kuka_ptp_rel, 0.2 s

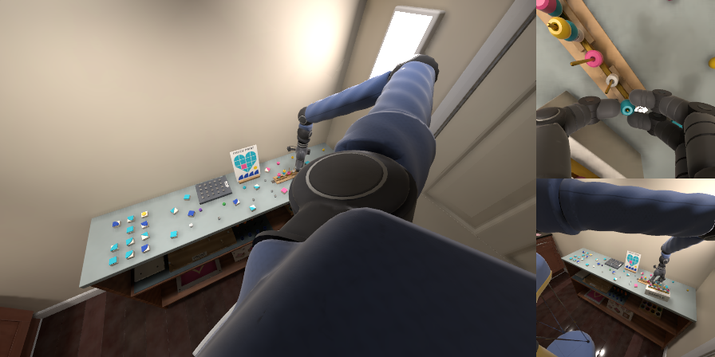R joints 69 97 -106 91 -53 2 157, 362 -887 50, -1 0 -100, 30 -96 0, 8, tips 0 -17 159, 15 13 160, -15 13 160. Torso joints 913. Base. Head -58 48. Camera 94 -79 877, 35 -57 -75, -85 -52 0

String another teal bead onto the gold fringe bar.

PTP_REL {A1 -0.93, A2 -0.96, A3 -0.96, A4 -0.78, A5 1.92, A6 0.20, A7 0.31}
GRIP(4.0)
